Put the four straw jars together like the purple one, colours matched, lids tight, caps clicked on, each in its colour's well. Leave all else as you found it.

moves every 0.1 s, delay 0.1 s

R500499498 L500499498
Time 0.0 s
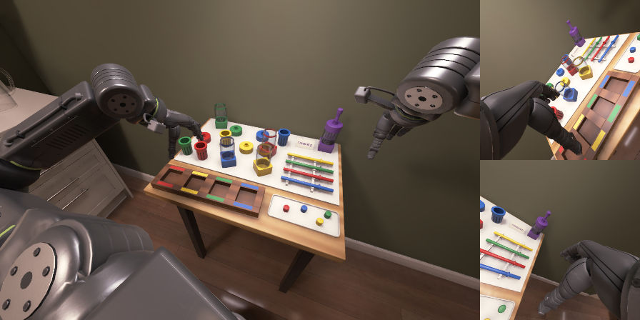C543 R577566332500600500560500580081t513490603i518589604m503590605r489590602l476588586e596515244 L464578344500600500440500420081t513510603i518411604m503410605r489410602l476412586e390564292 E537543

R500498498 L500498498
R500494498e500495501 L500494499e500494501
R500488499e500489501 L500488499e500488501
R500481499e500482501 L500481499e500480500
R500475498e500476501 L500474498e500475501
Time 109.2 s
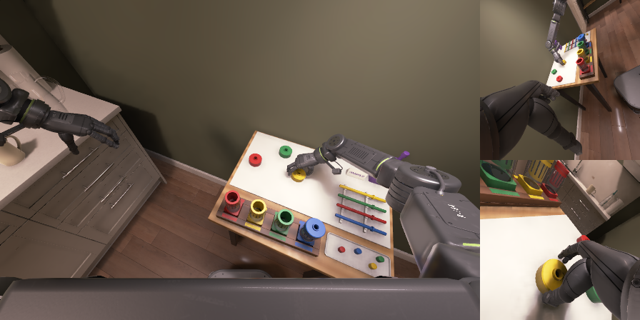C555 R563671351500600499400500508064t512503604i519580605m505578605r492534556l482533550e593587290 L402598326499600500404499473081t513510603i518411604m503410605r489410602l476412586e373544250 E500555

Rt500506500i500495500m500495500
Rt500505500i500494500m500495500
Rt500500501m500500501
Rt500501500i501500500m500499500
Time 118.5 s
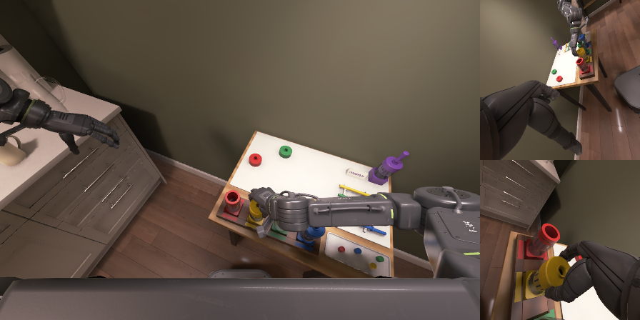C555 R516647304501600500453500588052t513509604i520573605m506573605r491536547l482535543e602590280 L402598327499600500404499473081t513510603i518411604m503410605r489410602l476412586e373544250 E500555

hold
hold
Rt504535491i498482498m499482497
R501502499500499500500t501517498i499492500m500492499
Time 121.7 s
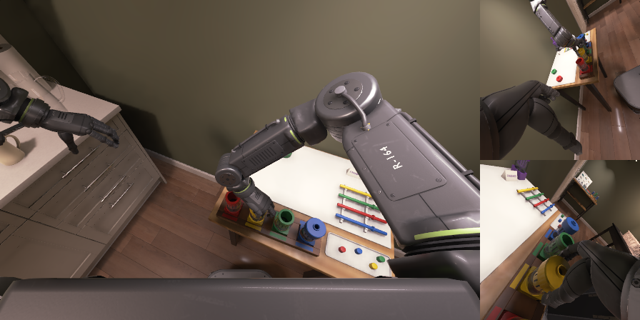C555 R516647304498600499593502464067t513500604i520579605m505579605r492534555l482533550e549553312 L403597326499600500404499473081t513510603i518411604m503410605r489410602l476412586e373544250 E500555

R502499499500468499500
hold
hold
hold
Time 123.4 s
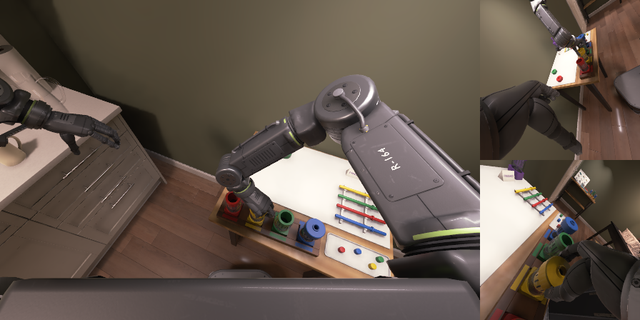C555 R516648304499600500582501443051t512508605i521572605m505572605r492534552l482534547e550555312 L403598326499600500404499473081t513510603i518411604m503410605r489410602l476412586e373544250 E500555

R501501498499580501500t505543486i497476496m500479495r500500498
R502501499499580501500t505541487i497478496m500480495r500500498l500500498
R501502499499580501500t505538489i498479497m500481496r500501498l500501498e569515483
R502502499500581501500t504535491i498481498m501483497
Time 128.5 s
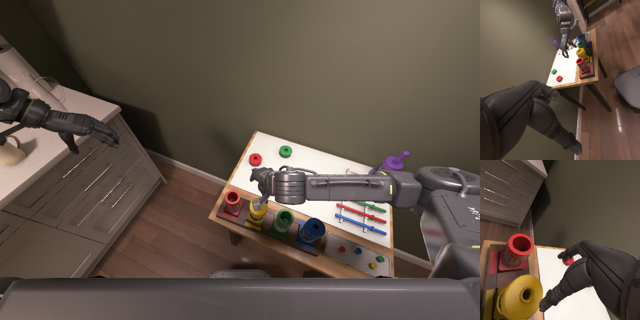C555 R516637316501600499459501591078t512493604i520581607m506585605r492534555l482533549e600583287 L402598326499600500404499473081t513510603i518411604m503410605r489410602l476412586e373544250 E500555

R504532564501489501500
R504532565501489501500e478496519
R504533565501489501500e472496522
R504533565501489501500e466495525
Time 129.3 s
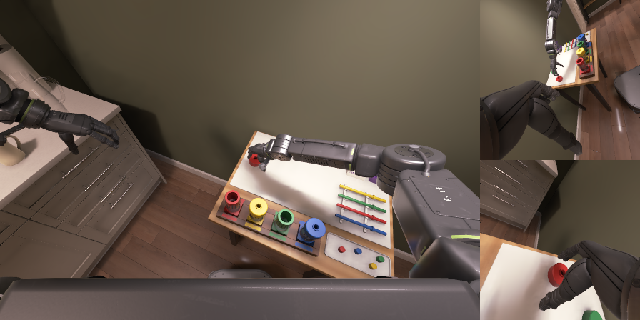C555 R517658358500600498438502578077t512494604i520581607m506585605r492534555l482533550e584581299 L402598326499600500404499473081t513510603i518411604m503410605r489410602l476412586e373544249 E500555

R502512529503498500500
R502506515
hold
R501501501
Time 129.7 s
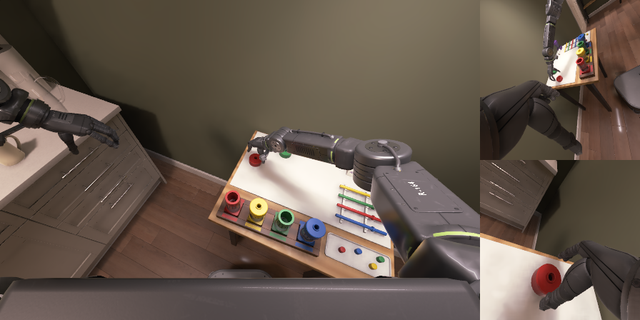C555 R518663370500600500435500576077t512494604i520581607m506585605r492534555l482533550e574582302 L403598326499600500404499473081t513510603i518411604m503410605r489410602l476412586e373544249 E500555

hold
hold
hold
hold
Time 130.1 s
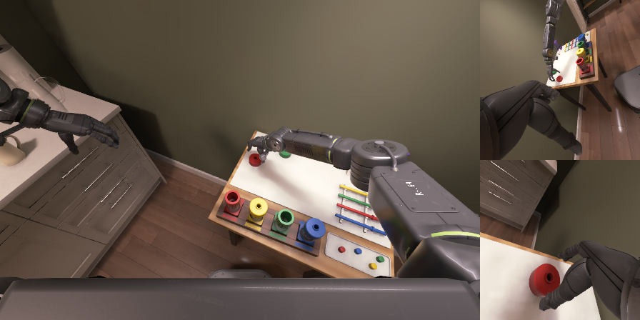C555 R517664371500600500435500576077t512494604i520581607m506585605r492534555l482533550e573582302 L402598326499600500404499473081t513510603i518411604m503410605r489410602l476412586e373544249 E500555

hold
hold
R501500497
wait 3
R501506498t500503500i500505499m500499500
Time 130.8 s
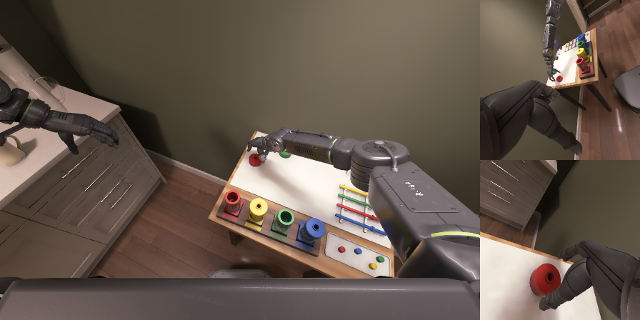C555 R517664370500600500435500576077t512494604i520581607m506585605r492534555l482533550e573583302 L402598326499600500404499473081t513510603i518411604m503410605r489410602l476412586e373544249 E500555

R501513498t500506500i500501499m500495500
R501519498499499500500
R501520499t500506500i500498499m500495500
R501517499t500506500i500497499m500495500
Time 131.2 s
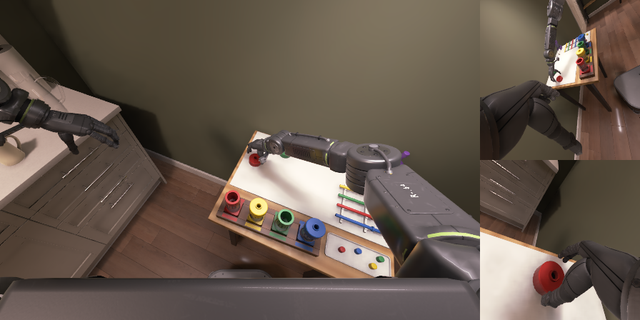C555 R517668370500600500435500576070t513499604i520582606m506581605r492534555l482533550e571585302 L402598326499600500404499473081t513510603i518411604m503410605r489410602l476412586e373544249 E500555

R501514498t500506500i500496500m500495500
R501508498t500506500i500495500m500495500
Rt500506500i500494500m500495500
Rt500505500m500495500
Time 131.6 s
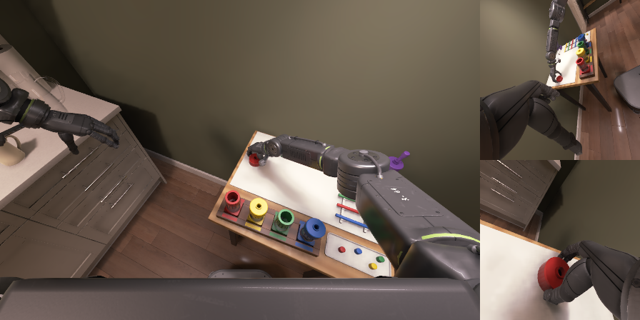C555 R518672370500600499434501576058t513506604i520577605m506575605r492534555l482533550e568588300 L402598326499600500404499473081t513510603i518411604m503410605r489410602l476412586e373544249 E500555

Rt500500501i500495500m499500500
Rt500506500i500497500m500497500
Rt501522497i500490500m500490498r500500498l500500499
Rt503536492i499484499m500483497l500500498
Rt503539489i499481498m499481496r500500497l501500498
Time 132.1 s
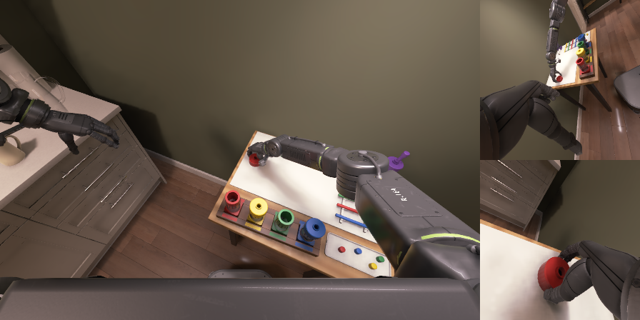C555 R518673370500600499435501576054t512507605i520574605m505574605r492534555l482533550e567589300 L402598326499600500404499473081t513510603i518411604m503410605r489410602l476412586e373544250 E500555

Rt503538489i498479498m499480496l501500498
Rr500500498l501501498
Rm500479496r500500498l500500498
Rr500500498l500500498
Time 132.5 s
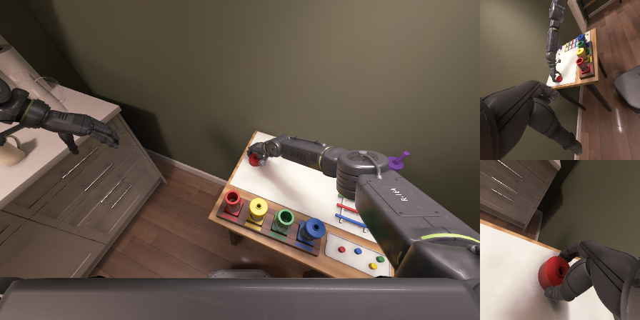C555 R518673370500600499434501576052t513510605i520574605m504574605r492534552l483533547e567589300 L402598326499600500404499473081t513510603i518411604m503410605r489410602l476412586e373544250 E500555

R501499499
Rr499500498l500500498
hold
hold
R500487498501497500500m501480495r500501499l500501499
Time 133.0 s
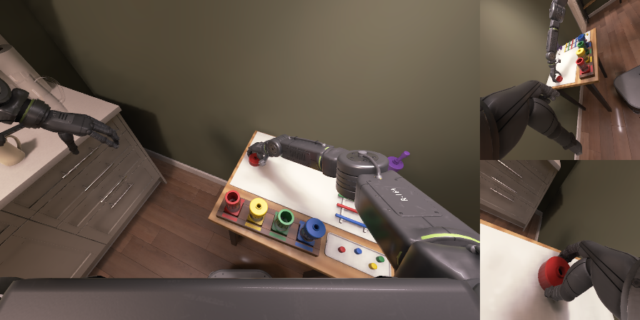C555 R518673370500600499434501576052t513509605i520574605m504573605r492534549l482533544e567589300 L402598326499600500404499473081t513510603i518411604m503410605r489410602l476412586e373544249 E500555

R500473497501493500500
R498456492500482500500e525475506
R496446484500472500500
R490444472499462501500r500501499l500501499
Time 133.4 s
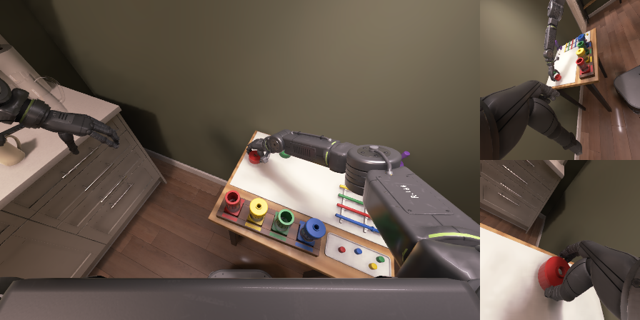C555 R517665369501600500427500569052t513509605i521573605m505573605r492534548l482534544e572585301 L403598326499600500404499473081t513510603i518411604m503410605r489410602l476412586e373544249 E500555

R486449462500455501500
R482459454499451501500
R480468450500449501500
R479475447499449501500e499497502
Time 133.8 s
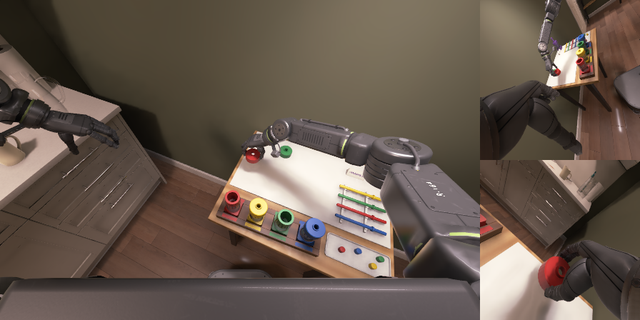C555 R513650359501600500404501529052t513509605i521573605m505573605r492535547l482535543e580579301 L402598326499600500404499473081t513510603i518411604m503410605r489410602l476412586e373544249 E500555

R479479446499449500500e494496504
R479481446499449500500e489495506
R479482445499449500500e485496507
R478481444499449501500e482496508
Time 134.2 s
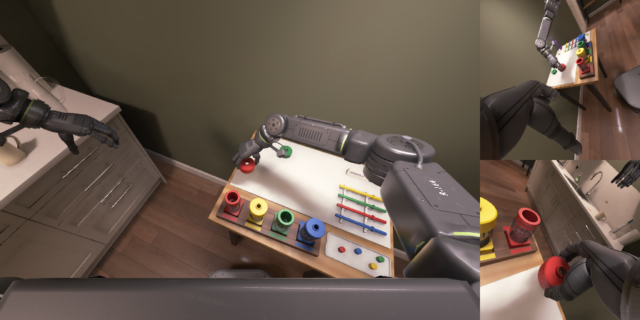C555 R506644343501600501403501476052t513509605i521573605m505573605r492535547l482535543e580578302 L402598326499600500404499473081t513510603i518411604m503410605r489410602l476412586e373544249 E500555

R477480442499450500500e479495509
R476479440499451500500e476489512
R476481439499455500500e475480514
R480490447499464500500e476480513
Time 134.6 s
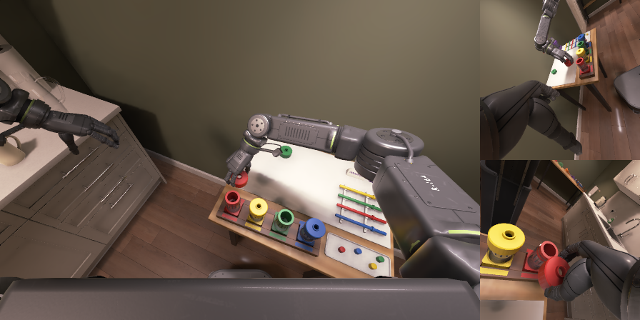C555 R499638325501600501428501430052t513509605i521573605m505573605r492535547l482535543e575576304 L402598326499600500404499473081t513510603i518411604m503410605r489410602l476412586e373544249 E500555

R485500458499475500500e479487509
R492505474499485500500
hold
R500502494
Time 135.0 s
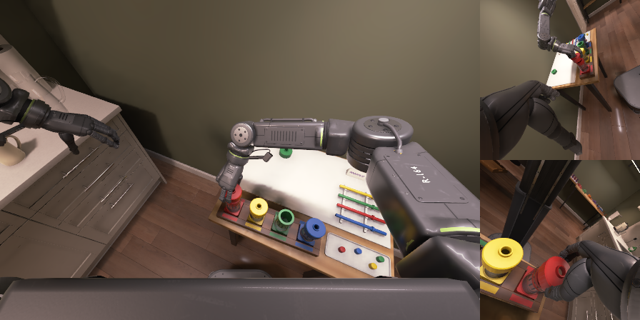C555 R494638313501600501450501413052t513509605i521573605m505573605r492535547l482535543e569571308 L403598326499600500404499473081t513510603i518411604m503410605r489410602l476412586e373544250 E500555

hold
hold
Rt504538488i497479497r500501499
hold
R501503500
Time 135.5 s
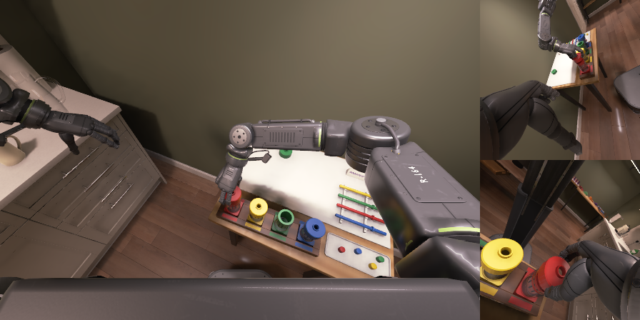C555 R494638312500600501451501413052t513509605i521573605m505573605r492535547l482535543e568572308 L403598326499600500404499473081t513510603i518411604m503410605r489410602l476412586e373544250 E500555

R501507500500500499500
R501510500
R501512500
R501511499
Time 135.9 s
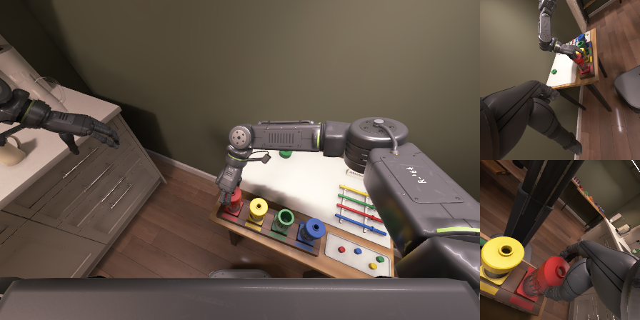C555 R494640313501600500451501413052t513509605i519573605m505573605r492536547l482535543e567573308 L403598326499600500404499473081t513510603i518411604m503410605r489410602l476412586e373544250 E500555

R502511499
R502511499
R502512499
R501510499
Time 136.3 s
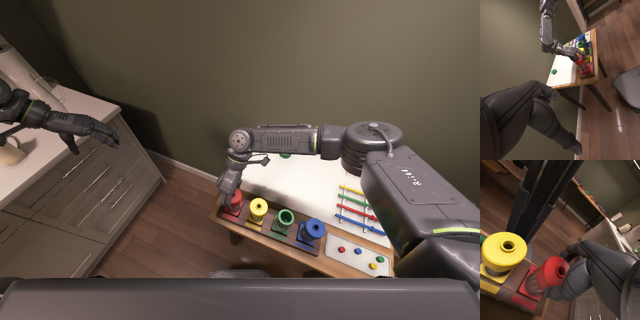C555 R494643313502600500451501413052t513509605i519573605m505573605r492536547l482535543e567575307 L403598326499600500404499473081t513510603i518411604m503410605r489410602l476412586e373544250 E500555

hold
hold
hold
R501500499500510500500
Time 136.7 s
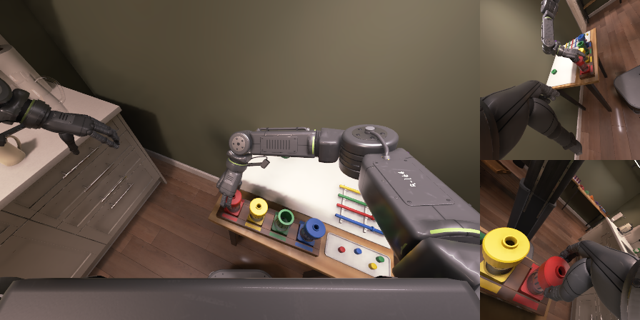C555 R494646313501600500451501413052t513509604i519573605m505573605r492536547l482535543e566576307 L403598326499600500404499473081t513510603i518411604m503410605r489410602l476412586e373544250 E500555

R501500499500522500500e517498497
R502500499501540500500
R502501499501554500500t502538489m501481496
R503501498501562501500e542488491
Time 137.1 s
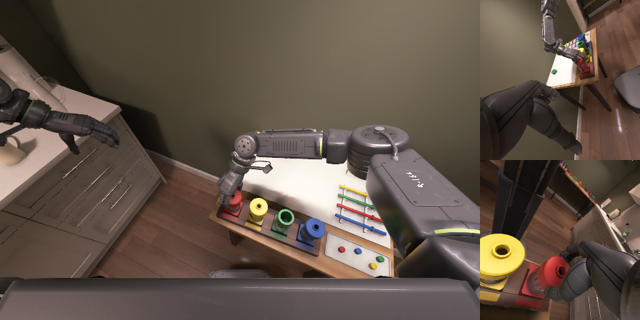C555 R494646313502600501431502428052t513509604i519573605m505573605r492536547l482535543e570576306 L403598326499600500404499473081t513510603i518411604m503410605r489410602l476412586e373544250 E500555

R503501498501565501500
R502501497500565502500e533499487
R502501497499565502500e530522478
R501501496499566502500
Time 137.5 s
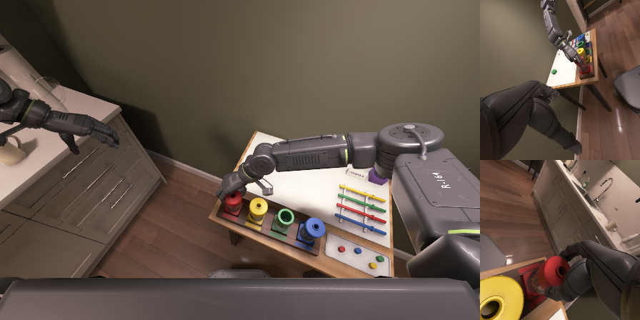C555 R495646313503600500401503488052t512509604i520573605m506573605r492536547l482535543e582572304 L403598327499600500404499473081t513510603i518411604m503410605r489410602l476412586e373544250 E500555

R501501498500569502500
R501501499502572501500
R501501500502574501500
R501501500502565501500t507538489m499479496
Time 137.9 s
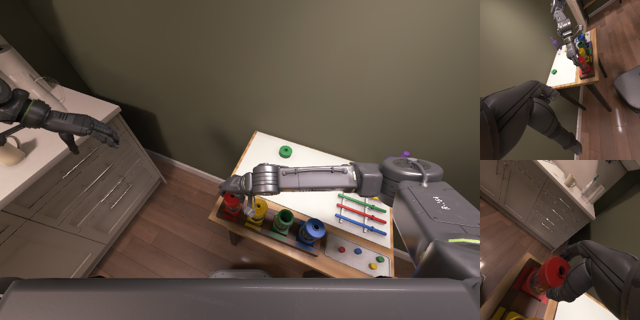C555 R494646312501600498417502555052t510509604i520573605m506574605r492536547l482535543e588586294 L402598326499600500404499473081t513510603i518411604m503410605r489410602l476412586e373544250 E500555

R502501500502551501500e477536483
R501501499501537500500e479516497
R498500497500528500500e476481527
R498500497500525500500e467442555
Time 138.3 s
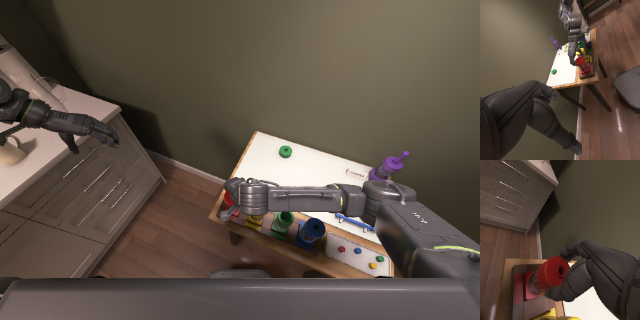C555 R494646312499600499454501589052t512509604i520573605m505573605r492536547l482535543e582599288 L402598327499600500404499473081t513510603i518411604m503410605r489410602l476412586e373544250 E500555

R500501498500524500500e455416567
R503502500500528499500e433400564
R505503501499540498500e407395549
R507503502500548497500t507538488i498479498e399407529
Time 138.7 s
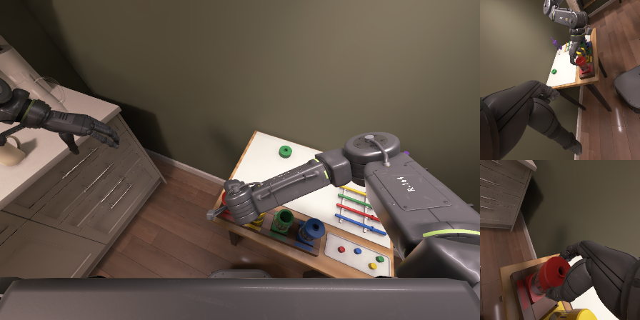C555 R492646311497600499483501598052t511509604i520573605m505574605r492536547l482535543e570580304 L402598326499600500404499473081t513510603i518411604m503410605r489410602l476412586e373544250 E500555

R507502502501540497500e422437512
R506501501501525498500e455467502
hold
R503501500
